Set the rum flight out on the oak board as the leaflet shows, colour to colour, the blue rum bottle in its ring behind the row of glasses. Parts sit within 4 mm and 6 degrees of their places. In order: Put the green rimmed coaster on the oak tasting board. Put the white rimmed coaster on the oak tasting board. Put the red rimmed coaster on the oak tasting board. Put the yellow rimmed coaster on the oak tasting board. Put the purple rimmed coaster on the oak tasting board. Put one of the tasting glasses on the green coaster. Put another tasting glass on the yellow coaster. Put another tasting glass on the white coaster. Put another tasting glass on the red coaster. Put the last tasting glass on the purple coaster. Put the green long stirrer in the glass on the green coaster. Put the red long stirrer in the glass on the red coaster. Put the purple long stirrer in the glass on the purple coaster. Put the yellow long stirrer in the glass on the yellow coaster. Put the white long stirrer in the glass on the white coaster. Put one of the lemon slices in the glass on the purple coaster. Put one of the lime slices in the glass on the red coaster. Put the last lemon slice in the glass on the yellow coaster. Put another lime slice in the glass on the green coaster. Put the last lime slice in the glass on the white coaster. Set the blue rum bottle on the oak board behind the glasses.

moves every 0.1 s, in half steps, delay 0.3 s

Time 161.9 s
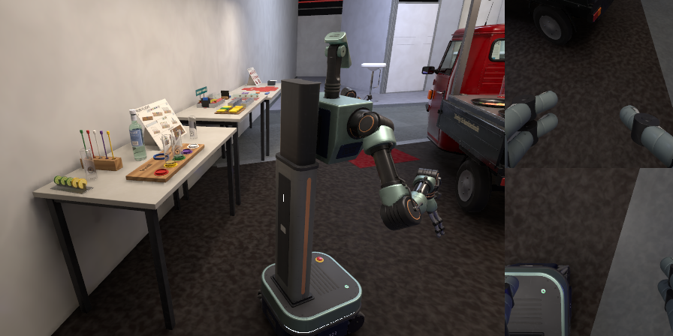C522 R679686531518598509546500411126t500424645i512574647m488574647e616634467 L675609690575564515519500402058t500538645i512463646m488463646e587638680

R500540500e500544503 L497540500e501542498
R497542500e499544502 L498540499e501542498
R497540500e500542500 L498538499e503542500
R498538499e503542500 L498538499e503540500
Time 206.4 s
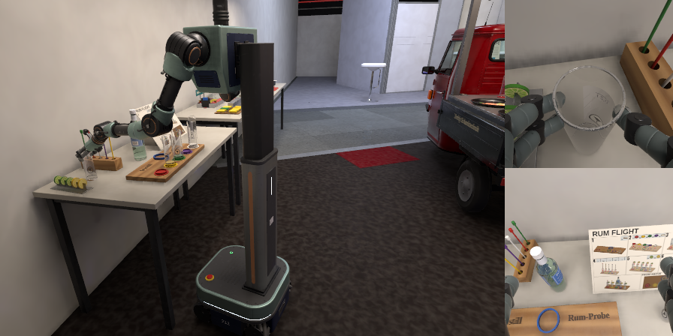C522 R379534713425564517523500597126t500424645i512574647m488574647e466563700 L289624611432565535546500589044t500531645i512470646m488470646e401574558

L569458516500528503500
L582458516500532500500
L590458515501532498500
L593460511500530500500
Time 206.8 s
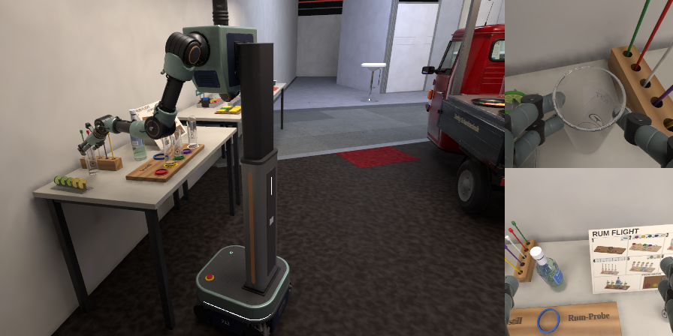C522 R379534714425564517523500597126t500424645i512574647m488574647e466563701 L297616614436564542555501583044t500531645i512470646m488470646e408578554

L593462507500530500500
L597464502501530498500
L600468499503528500500
L599472496502526501500
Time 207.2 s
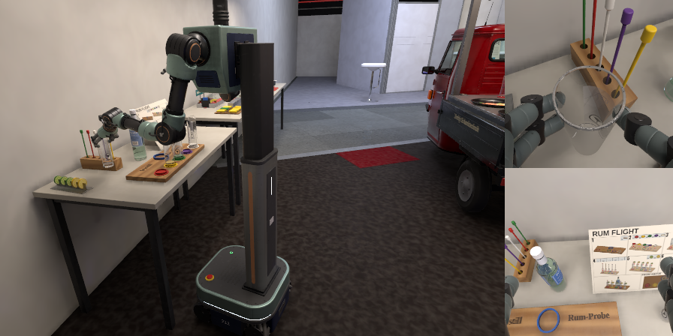C522 R379534713425564517523500597126t500424645i512574647m488574647e466563700 L317608617447564555573501569044t500531645i512470646m488470646e420582549

L599476494500524500500
L600480492501524498500
L600486489501522498500
L598494485500520500500
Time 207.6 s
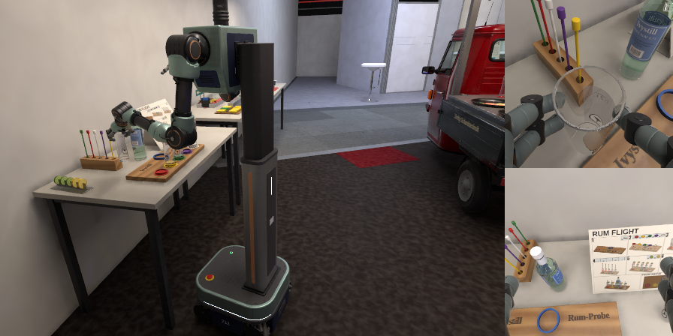C522 R379534713425564517523500597126t500424645i512574647m488574647e466563700 L338602617459564565585501553044t500531645i512470646m488470646e433584543

L598502482500518500500
L596518481501516498500
L588532485501512498500
L573544488500510500500
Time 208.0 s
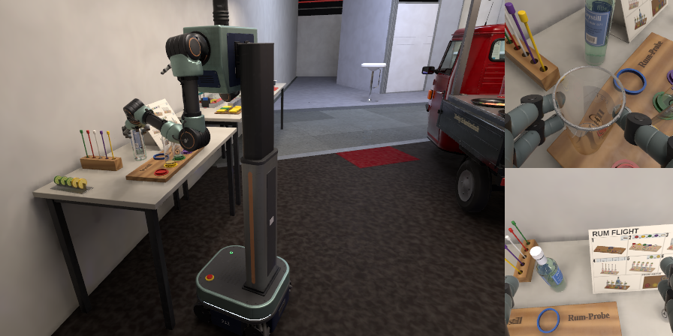C522 R379534714425564517523500597126t500424645i512574647m488574647e466563700 L360600615469564570592501539044t500531645i512470646m488470646e448583538

L549544493500506500500
L529540495
L514528498500502500500
L506514499
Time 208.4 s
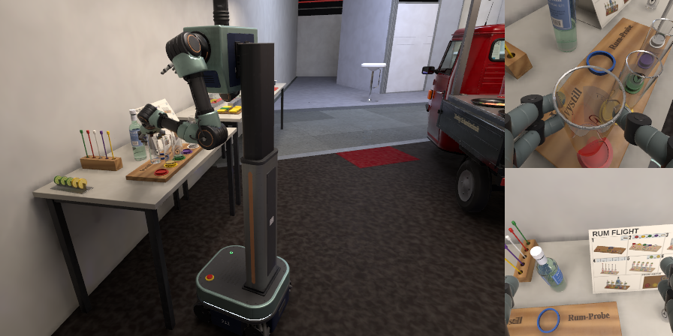C522 R379534713425564518523500597126t500424645i512574647m488574647e466563700 L377607612475564573595501532044t500531645i512470646m488470646e463580535

hold
hold
hold
L503506492
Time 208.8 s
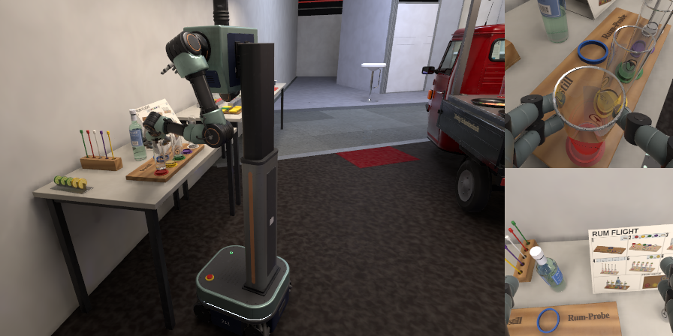C522 R379534714425564517523500597126t500424645i512574647m488574647e466563700 L380613612476564573595500531044t500531645i512470646m488470646e465579535

L503514490499500502500
L502514491
L501512496
L501512498
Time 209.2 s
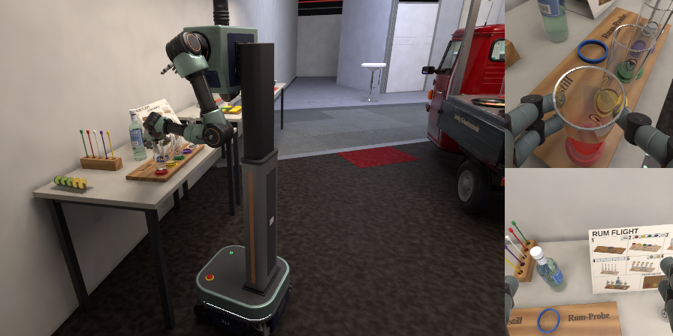C522 R379534714425564517523500597126t500424645i512574647m488574647e466563700 L380614611476564573595501531044t500531645i512470646m488470646e466579534

L501510498
hold
hold
hold
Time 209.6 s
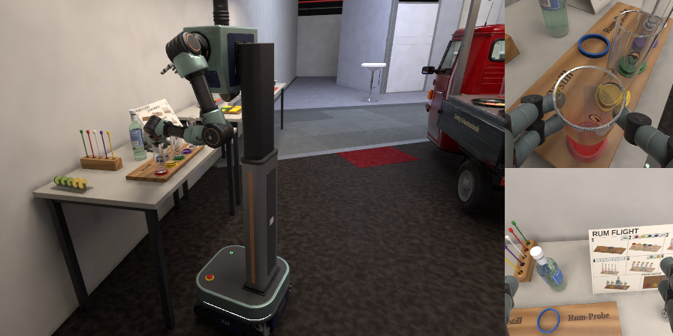C522 R379534714425564517523500597126t500424645i512574647m488574647e466563700 L380618611476565572595501531044t500531645i512470646m488470646e465579534

L501500498t500492499i500507499m500507499
Lt500501500i500501500m500501500
Lt500501500i500498500m500498500
Lt500502500i500497500m500497500
Lt500503500i500496500m500496500
Lt500505500i500495500m500494500
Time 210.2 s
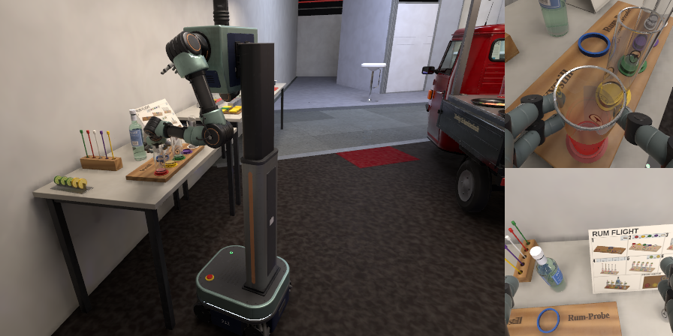C522 R379534714425564517523500597126t500424645i512574647m488574647e466563700 L380618611476565572595501531048t500533645i512469647m488469646e465579534

Lt500505500
Lt500503500
Li500498500
hold
hold
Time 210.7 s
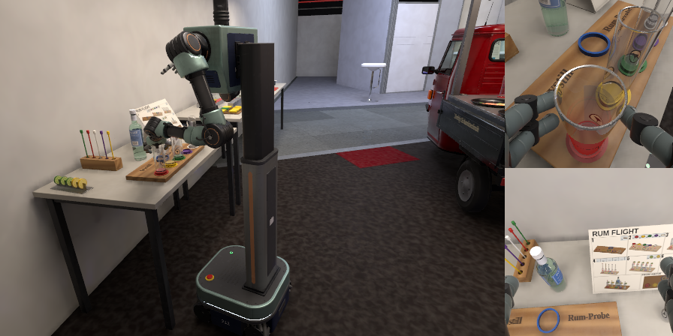C522 R379534714425564517523500597126t500424645i512574647m488574647e466563700 L380618611476565572595501531058t500538645i512463647m488463646e465579534

hold
R507508508500504500500t500509500i500492500m500491500 L505490491
R512522517500508500500t500513500i500488500m500488500 L508482481
R519538528502512501500t500512500i500489500 L510478475
R524550537500518503500t500509499i500490499m500490499 L509474472
R529562548500522503500t500507500i500490500m500490500 L511472466
R531570552502524501500t500506500i500489500m500489500 L511470466
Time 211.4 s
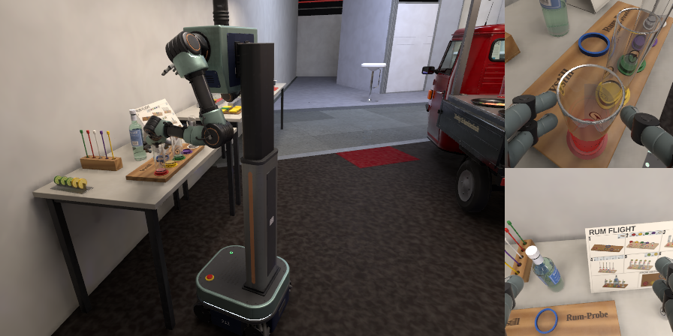C522 R380537716426564520527500596113t500434646i512565647m488564647e472564702 L380616608476565572595501531058t500538645i512463647m488463646e465578529

R531574557502524501500t500506500i500489500m500489500 L510468465
R530574559502524501500t500507500i500489500m500489500 L503464467
R528574558502522501500t500507500i500490500m500490500 L486460476500498500500
R526574558500518500500t500508500i500496500m500495500 L465456486
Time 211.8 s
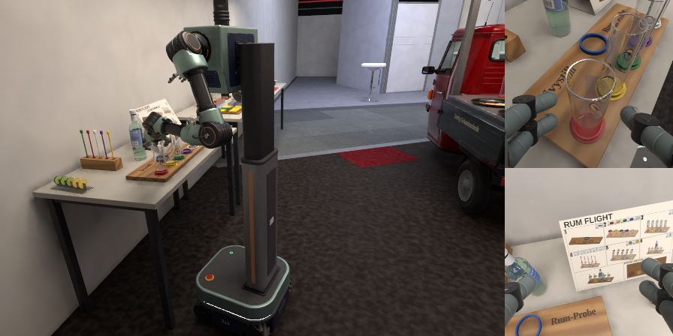C522 R386552728430563533542500591093t500443646i512553647m488553647e491565704 L383610601476565572595501531058t500538645i512463646m488463646e463574515

R524576560500516500500t500508500i500496500m500496500 L447446489500498500500
R524578560500516500500t500502500i500499500m500499500 L435436489500496500500
R524578557500516497500t500502500i500494499m500494499 L427430489500494500500
R524576557500514497500i500499500m500499500 L426428491500494500500
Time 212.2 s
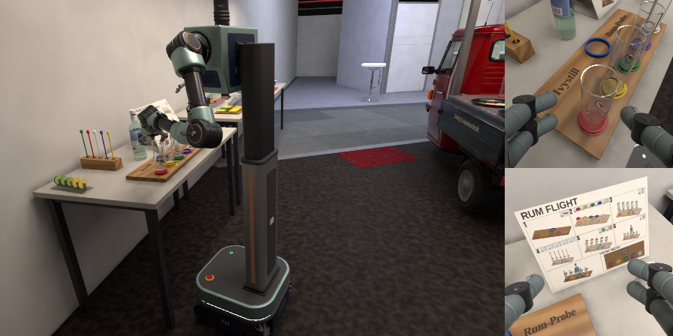C522 R392568741435563543555500583075t500451646i512543647m488543647e503564704 L378601597475565572595501532058t500538645i512463646m488463646e449571501

R524574557500514500500t500504500 L428428492500492500500
R526574558500514500500t500501500i500500501m500501500 L431426494500490500500
R524576560500512500500t500509499i500493499m500494499 L431424497500488500500
R521576557500512500500t500502500i500500499m500501500 L433420498502484501500
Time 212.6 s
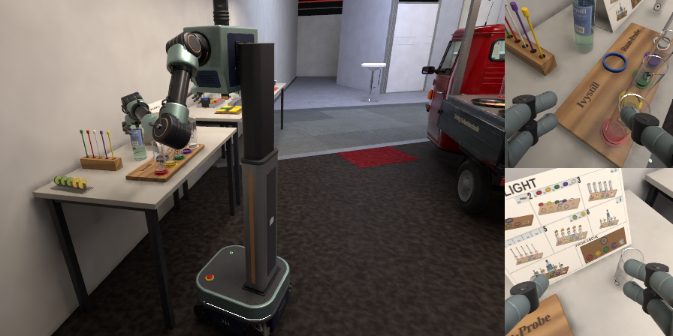C522 R397586754441564549564500577069t500454646i512540647m488540646e506565702 L362586595473565571594501535058t500538645i512463646m488463646e424563493

R516564548500510500500i500501500m500501500 L437420499502480501500
R514554541500508500500 L440416499502476501500
R508536529500506500500 L445416502502474501500
R504522518i500501500m500501500 L448414505502470501500
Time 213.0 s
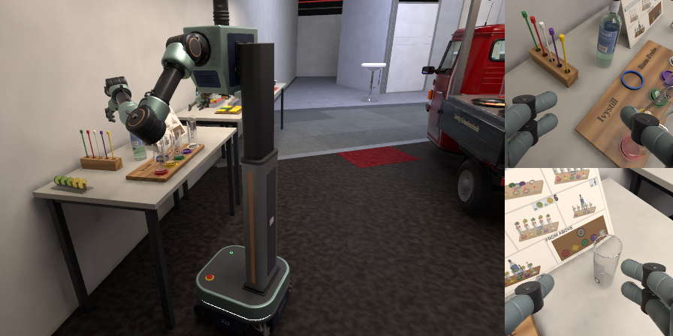C522 R401603767446564554571500570062t500459645i512538646m488539646e504567700 L346569594466565568589500545058t500538645i512463646m488463646e408559495

R501510508501502498500 L448412508502468501500
L448416508502470501500
L454426507499474502500
L464440504499478502500
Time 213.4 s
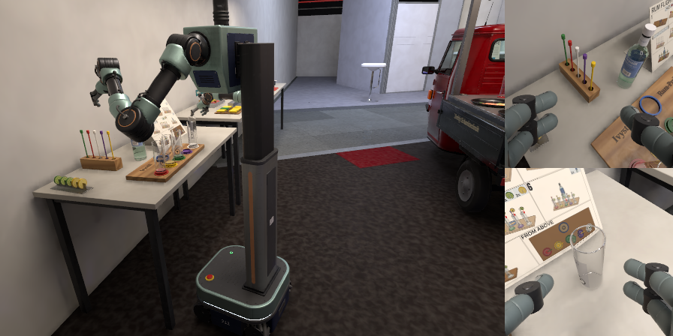C522 R402610773448564556573500568066t500458646i512541647m488540646e501568699 L333551595453565560578500562059t500538645i512463647m488463646e395563512

L475454503500484500500
L484468500500490500500
L492484497
hold
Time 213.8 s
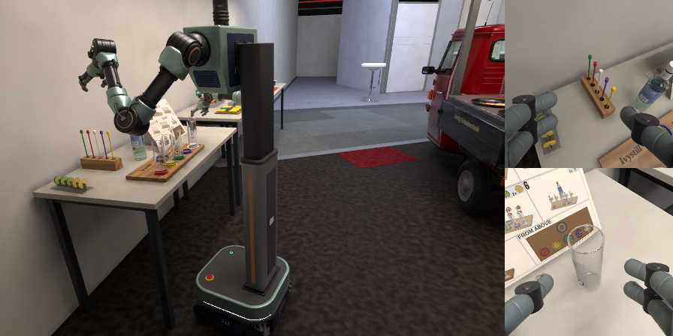C522 R402610774448564556574500568066t500458646i512541647m488541646e501568699 L323537597443564551566500575059t500538645i512463646m488463646e386563533

hold
hold
R493508509
R482522519499500502500
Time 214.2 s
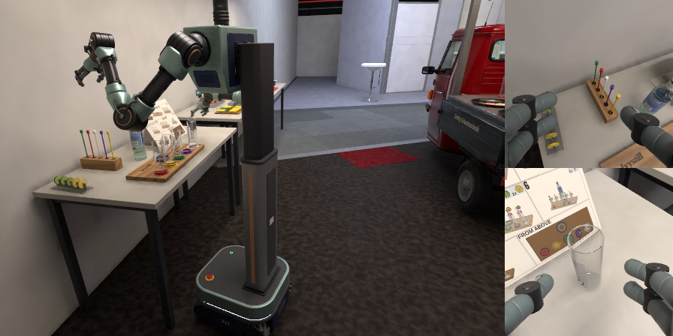C522 R402610773448564556574500568066t500458646i512541647m488541646e501568699 L322534597441565549564500577059t500538645i512463647m488463646e384563536

R471534531
R465542538
R465544538
R469540534t500504500i500496500m500496500
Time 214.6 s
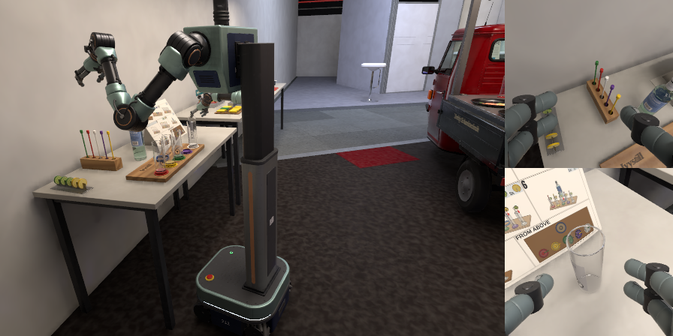C522 R400614777448564556574500568066t500458646i512541647m488541646e494569699 L322534597441564549564500577059t500538645i512463647m488463646e384563536

R476528524t500512500i500488500m500488500
R483518515i500488500m500488500
R495508506t500512500i500488500m500488500
Rt500501500i500500499m500501500
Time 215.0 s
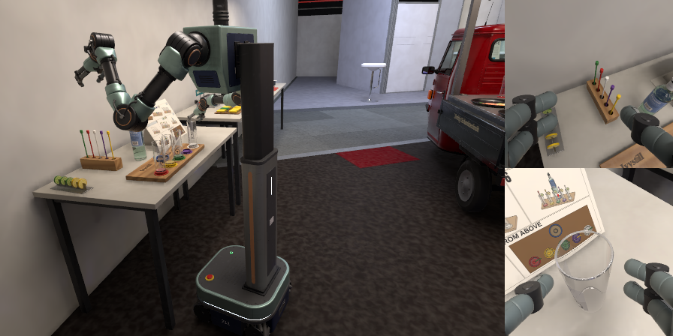C522 R392623785448564556573501568063t500459646i512539647m488539646e479568699 L321534597441564549564500577059t500538645i512463647m488463646e384563536

R503498500t500506498i500497499m500498499
Rt500513496i500493498m500493498
Rt500516495i500489497m500489497 L501498498500498500500
R501498498t500514496
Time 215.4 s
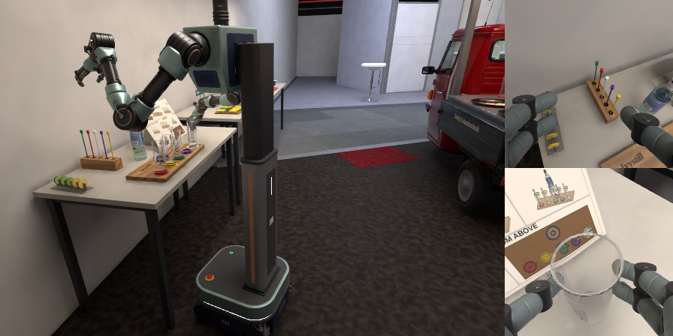C522 R390625786448564556573500568047t500467646i512531647m488531647e476567700 L322534597441564549564500577059t500538645i512463647m488463646e384563535

Rt500516496i500486497m500487497
L503498500
hold
hold
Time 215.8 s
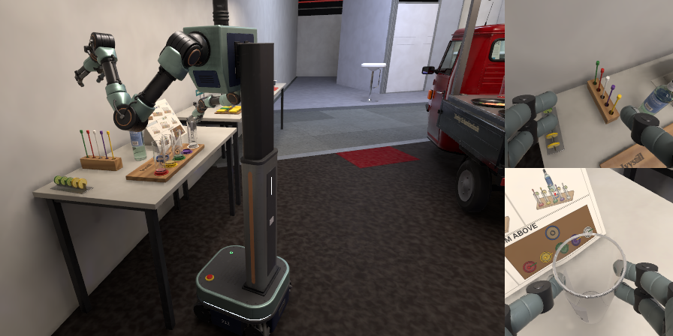C522 R390625787448564556574500568044t500469645i512531646m488530646e476567700 L321534597441564548563500578059t500538645i512463647m488463646e384563536

R501482498
R501466496
R498458480502498501500
R498460458500494500500
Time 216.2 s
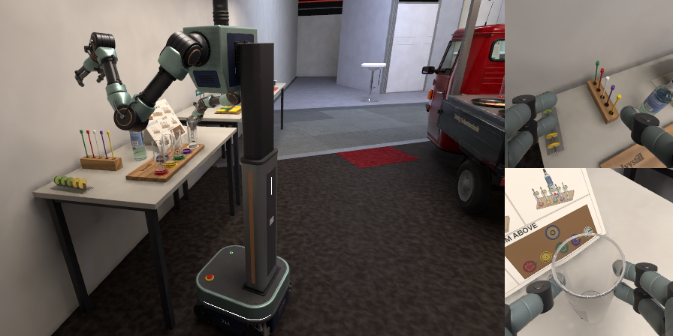C522 R390625786448565556574500568044t500469645i512530646m488530646e477567700 L322534597441564548563500578059t500538645i512463647m488463646e384563536

R492454433500490500500
R488452417500488500500
R486454405499486502500
R486454401502486501500
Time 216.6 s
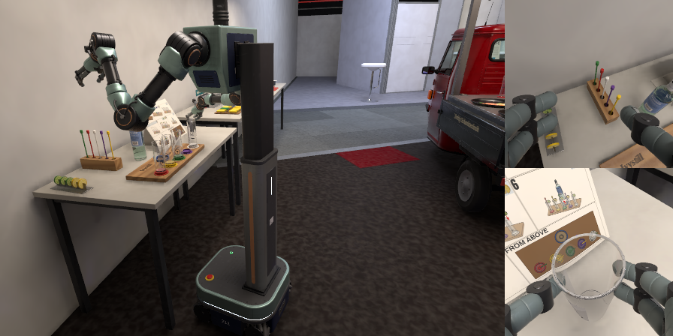C522 R390617781447565555572500570044t500469645i512530646m488530646e484570698 L322534597441564548563500578059t500538645i512463647m488463646e384563536

R486456401502486501500
R485456399500486500500
R484458396500486500500
R486462398499486502500
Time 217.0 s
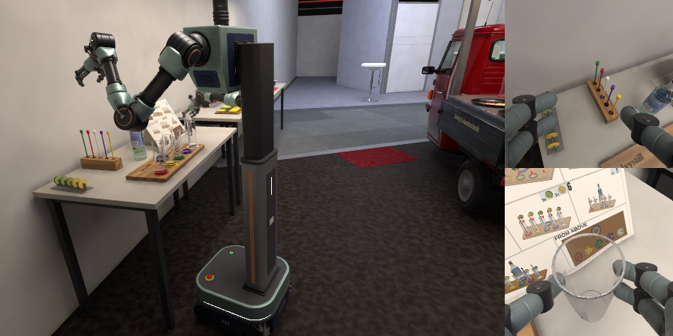C522 R386608760441564550565500576044t500469645i512530646m488530646e491574691 L322534597441564548563500578059t500538645i512463647m488463646e384563536

R489466397499486502500
R491468394500484500500
R500476393500484500500
R510486393500484500500
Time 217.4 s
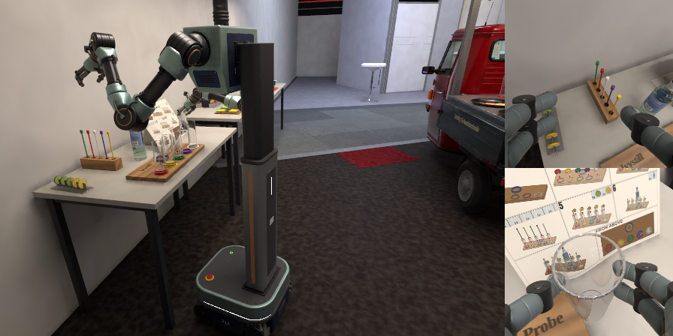C522 R383600738436564543556500583044t500469645i512530646m488530646e492579680 L322534597441564548563500578059t500538645i512463647m488463646e384563537

R524500397500484500500
R538512403500482500500
R550524410499480502500
R553536422499480502500
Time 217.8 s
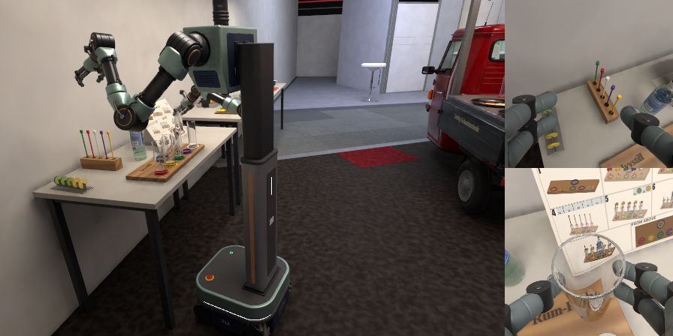C522 R383596715432564536547500589044t500469645i512530646m488530646e494584662 L321534597441564548563500578059t500538645i512463647m488463646e384563537

R547548440500484500500
R535554459500490500500
R518546476499494502500
R509534489
